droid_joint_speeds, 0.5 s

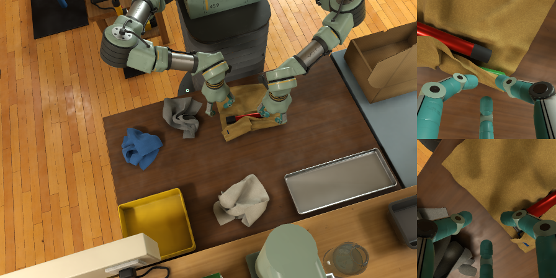R joints 113 29 -122 121 118 -74 90, 412 -130 857, 0 0 -100, 97 26 0, 44, tips 0 -30 147, 25 15 147, -26 15 146. L joints 103 15 -110 87 133 -91 49, 513 49 866, -6 2 -100, -70 71 6, 28, tips 0 22 147, 19 -11 146, -19 -11 147. Torso joints 281. Base. Camera 1037 -252 1953, -42 5 -91, 27 96 -7

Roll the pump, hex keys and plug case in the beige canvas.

[-0.01, 0.00, -0.01, 0.02, -0.03, 0.01, 0.02, 0.69, 0.000, 0.000, 0.000, 0.000, 0.000, 0.000, 0.000, 0.000, 0.000, 0.03, -0.21, -0.14, -0.14, 0.11, 0.12, 0.57, 0.80, 0.000, 0.000, 0.000, 0.000, 0.000, 0.000, 0.000, 0.000, 0.000, 0.000, 0.000, 0.000, 0.000]
